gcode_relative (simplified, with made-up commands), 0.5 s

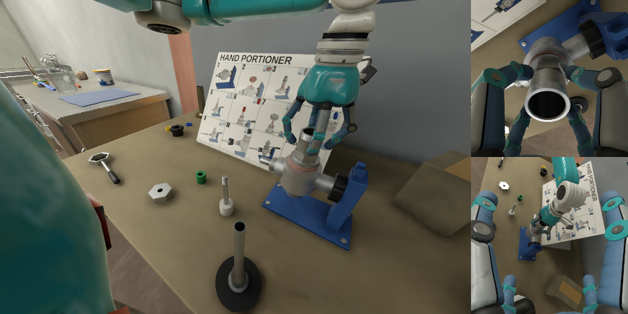R 333 -83 1408, 17 83 -53, 94 -29 -16, 126, tips 0 -73 123, 72 0 123, 0 72 123, -72 0 123. L 429 144 1093, 0 1 -100, 42 -91 0, 49, tips 0 31 123, 31 0 123, 0 -32 123, -31 0 123. Base. Head 44 35. Camera 139 61 1241, 58 57 -58, 70 -72 0

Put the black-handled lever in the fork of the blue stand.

T2 G91 G1 X-9.6 Y23.8 Z45.5 A0.0 B0.0 C1.0 S87.5
T2 M100 (thumb) 0.0 19.1 0.1
T2 M100 (index) 18.5 0.0 0.1
T2 M100 (middle) 0.0 -19.1 0.1
T2 M100 (ring) -18.8 0.0 0.1
